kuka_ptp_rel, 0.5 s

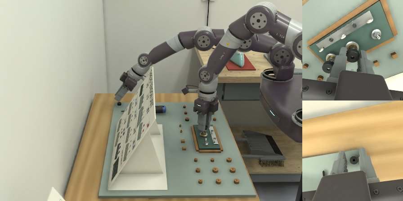R joints 11 71 9 41 16 24 -24, 746 -293 56, 59 0 -81, 1 -100 0, 27. L joints -29 21 35 95 -1 29 168, 387 6 72, 1 0 -100, 66 75 1, 24. Torso joints 704. Base. Camera 603 1219 781, -1 -90 -44, -100 1 0

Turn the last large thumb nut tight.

L: PTP_REL {A1 -0.07, A2 0.18, A3 -0.28, A4 0.15, A5 -0.14, A6 0.03, A7 -59.27}
L: GRIP(14.6)
